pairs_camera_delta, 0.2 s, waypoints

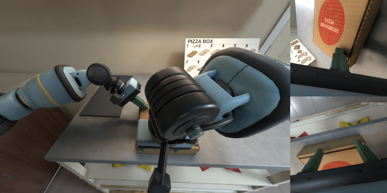R 40 146 285, 0 66 75, -100 -2 2, 84. L -1 41 418, 71 56 42, -70 54 47, 0. Base. Head 3 39. Camera 361, 0 -78 -63

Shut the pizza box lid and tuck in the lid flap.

R: position x=+0 y=+7 z=-12 | L: position x=+0 y=+4 z=+7 rotation rx=-0.1 ry=-0.3 rz=+0.2 grip=+1 | base forward=+0 left=+0 turn_left=+0.0 | head pan=-0.1 tilt=-0.1
